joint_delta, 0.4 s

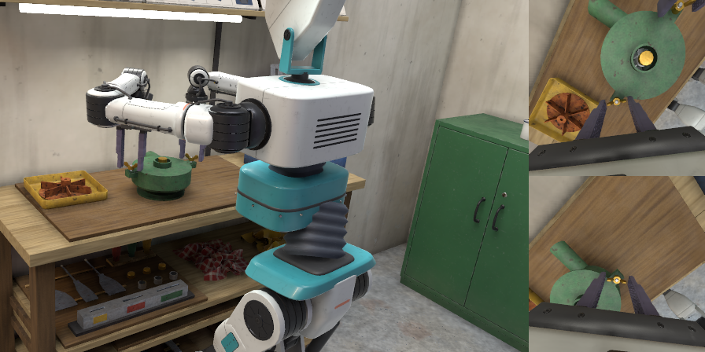R joints 81 16 -77 74 -101 98 112, 531 -68 120, 0 0 -100, -82 -57 0, 52. L joints 87 27 -86 77 -93 92 -6, 547 152 119, 0 0 -100, -82 -58 0, 50. Torso joints 317. Base. Camera -802 1047 708, 63 -70 -34, -71 -70 12

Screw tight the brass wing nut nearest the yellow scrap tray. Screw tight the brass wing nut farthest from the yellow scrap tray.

R496495499532501504536498 L502452499432498499480500 B500500500
